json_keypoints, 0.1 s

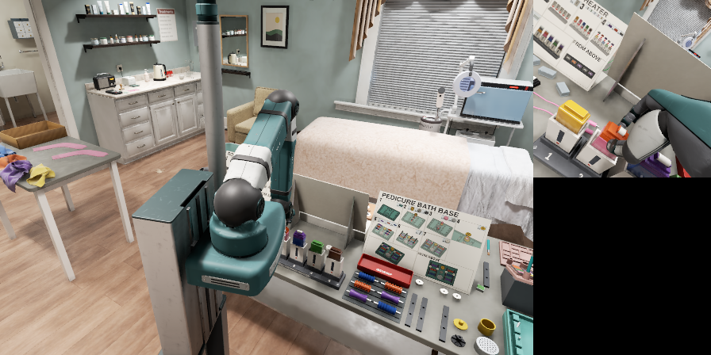R 93 463 164, -15 9 -99, 32 95 3, 8, tips 16 31 123, 15 63 125, 6 45 63. Base. Camera 258 -589 958, -20 86 -46, 97 23 1
{"arm": {"points": [110.0, 452.3, 282.6, 87.9, 449.3, 163.8, 97.1, 476.1, 164.8], "thumb": [16.5, 30.7, 123.5], "index": [15.2, 63.4, 125.0], "middle": [6.4, 44.8, 63.0]}, "base": [0.0, 0.0, 0.000]}

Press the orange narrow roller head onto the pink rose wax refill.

{"arm": {"points": [110.2, 452.4, 284.4, 89.4, 452.8, 165.8, 95.9, 471.7, 166.4], "thumb": [18.2, 52.3, 116.2], "index": [19.3, 40.1, 115.7], "middle": [6.3, 44.4, 63.3]}, "base": [-0.1, 0.0, 0.000]}
